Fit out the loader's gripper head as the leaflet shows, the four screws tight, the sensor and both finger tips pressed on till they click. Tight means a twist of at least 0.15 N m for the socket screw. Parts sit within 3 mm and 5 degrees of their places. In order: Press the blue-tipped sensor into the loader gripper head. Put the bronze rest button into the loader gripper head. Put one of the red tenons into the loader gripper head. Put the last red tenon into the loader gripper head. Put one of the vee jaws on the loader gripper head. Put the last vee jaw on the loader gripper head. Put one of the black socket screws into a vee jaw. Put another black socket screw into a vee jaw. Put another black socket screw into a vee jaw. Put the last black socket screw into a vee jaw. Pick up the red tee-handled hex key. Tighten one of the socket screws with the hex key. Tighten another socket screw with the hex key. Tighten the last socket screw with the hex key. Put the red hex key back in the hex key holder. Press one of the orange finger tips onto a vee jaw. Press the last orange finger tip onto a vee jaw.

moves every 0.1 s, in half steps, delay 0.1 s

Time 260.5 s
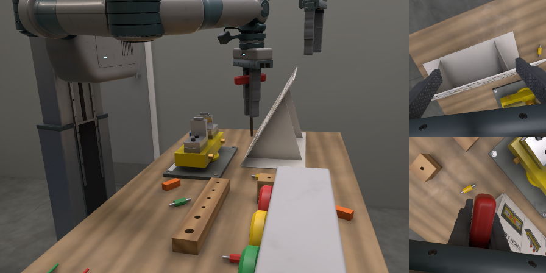C516 R531552472500600500453500588017e464486417 L583514520500600500453500411128e550458598

R517520375500418500500
R512524381498420499500
R509528399498428499500
R505532416498436499500
R503534437498448499500
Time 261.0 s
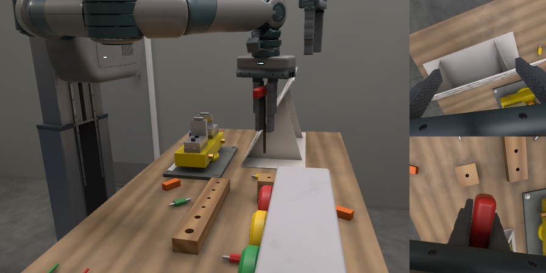C516 R534556450499600500417499555017e458487412 L583514520500600500453500411128e550458598

R499534454498458499500
R500530473500468500500
R498524486500478500500
R499514494
hold
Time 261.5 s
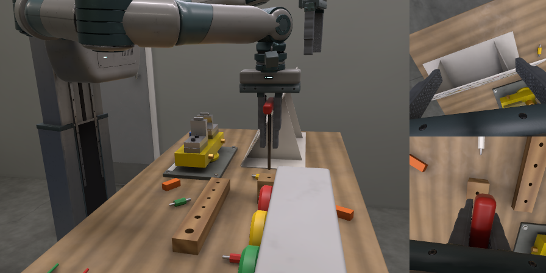C516 R535563441499600500404500528017e456490410 L583514520500600500453500411128e550458598

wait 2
R497498500
hold
R497500500
R497504500
R496508499501500498500
R496512499
